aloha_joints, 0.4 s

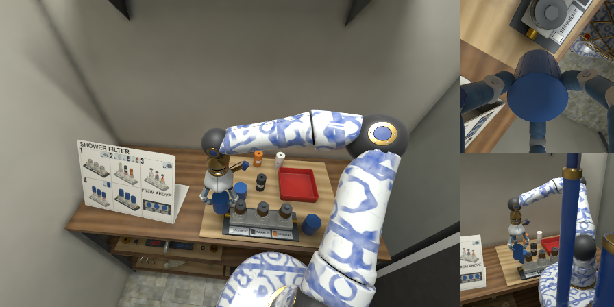R joints 27 52 87 119 -56 71 -97, 372 219 223, 0 0 -100, -100 -3 0, 51, tips 0 -33 147, 30 17 146, -29 17 146. Torso joints 556. Base. Head 4 47. Camera 20 158 820, 68 5 -73, 8 -100 0
[0.471, 0.899, 1.515, 2.071, -0.975, 1.232, -1.701, 0.36, 0.000, -0.033, 0.147, 0.030, 0.017, 0.146, -0.029, 0.017, 0.146, 0.556, 0.000, 0.000, 0.000, 0.079, 0.822]

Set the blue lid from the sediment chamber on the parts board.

[0.230, 0.974, 1.250, 2.090, -1.136, 1.033, -1.279, 0.26, 0.000, -0.018, 0.142, 0.012, 0.006, 0.139, -0.012, 0.007, 0.139, 0.557, 0.000, 0.000, 0.000, 0.078, 0.822]
